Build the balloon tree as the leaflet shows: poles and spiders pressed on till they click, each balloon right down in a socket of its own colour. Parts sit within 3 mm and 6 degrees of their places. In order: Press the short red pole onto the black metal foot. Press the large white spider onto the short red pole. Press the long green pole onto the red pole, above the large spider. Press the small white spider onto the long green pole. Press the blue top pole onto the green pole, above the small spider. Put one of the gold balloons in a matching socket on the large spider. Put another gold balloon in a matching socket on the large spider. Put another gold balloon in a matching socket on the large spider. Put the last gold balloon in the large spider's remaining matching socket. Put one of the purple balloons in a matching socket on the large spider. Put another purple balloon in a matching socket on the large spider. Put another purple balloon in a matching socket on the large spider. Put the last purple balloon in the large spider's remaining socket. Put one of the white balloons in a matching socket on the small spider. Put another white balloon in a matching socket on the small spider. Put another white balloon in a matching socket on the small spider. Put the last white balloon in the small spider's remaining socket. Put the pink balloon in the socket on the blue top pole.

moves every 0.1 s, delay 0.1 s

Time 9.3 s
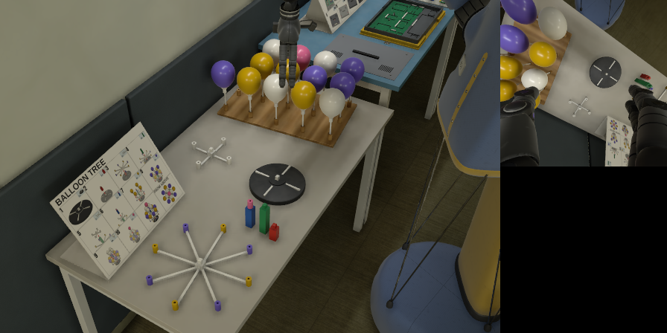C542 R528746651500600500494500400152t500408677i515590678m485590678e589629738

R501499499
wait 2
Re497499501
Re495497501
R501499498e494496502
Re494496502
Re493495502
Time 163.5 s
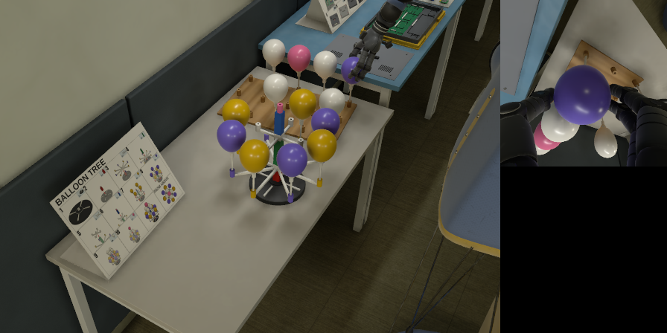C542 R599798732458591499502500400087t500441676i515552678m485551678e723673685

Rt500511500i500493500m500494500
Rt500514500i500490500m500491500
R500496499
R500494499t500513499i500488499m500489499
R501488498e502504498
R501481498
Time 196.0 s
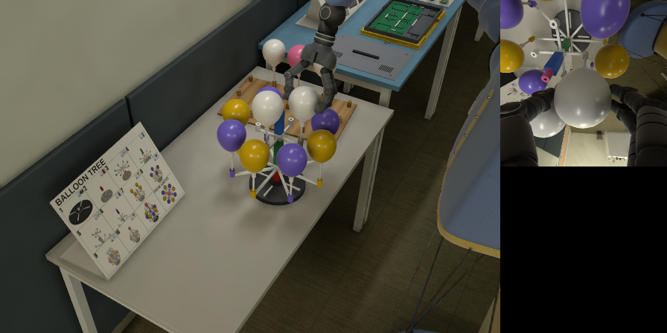C542 R540745606473589464583503444093t500439677i515556678m485555678e653667696

R504469511500501500500t500490500i500512500m500512500
R507475524500503500500t500494500
R511490537500507500500
R513504546500509499500e542504502
R514513549500510499500e543504500
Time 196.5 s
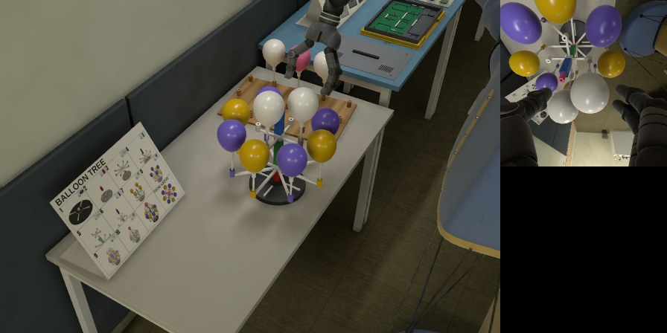C542 R544738622470589466578503437111t500433677i515566678m485566678e667665696

R513516548500510499500
R513517547501511500500
R513517547501511500500
R513517547501510500500
R513517548501510499500
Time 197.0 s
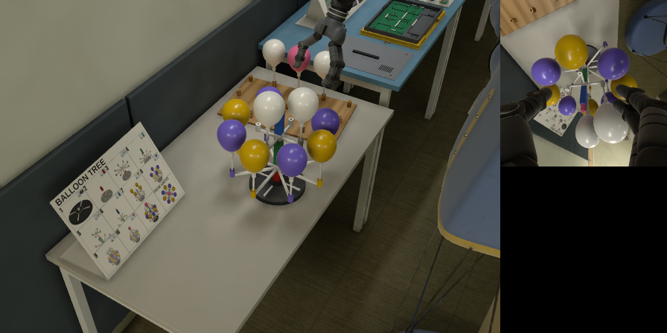C542 R550748648465590472565502424111t500432677i515566678m485566678e686668695

R513517548500511499500
R513517548500511500500
R513517548501511500500
R514517548501511500500
R513517547501511500500
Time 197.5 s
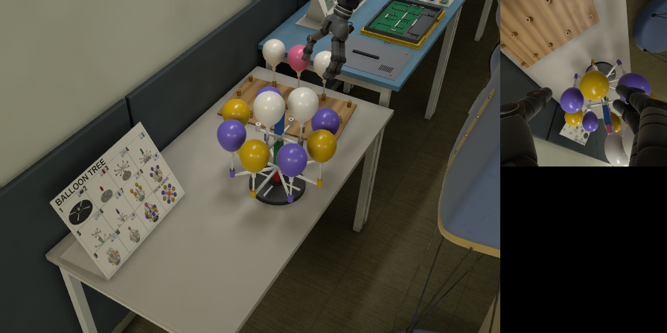C542 R558759678461590480547500412111t500432677i515566678m485566678e699671693

R513517547501510500500
R513517548501510499500
R513516548501511499500
R513516547501511500500
R513516547501511500500
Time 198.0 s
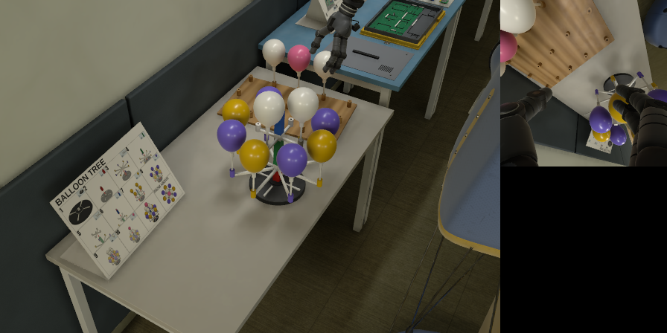C542 R564769704459590487530500405111t500432677i515566678m485566678e705672691

R513517548500511500500
R513517548500511500500
R513517548501510500500e499500501
R512516547501510500500e496500501
R511514544501510500500e494501502
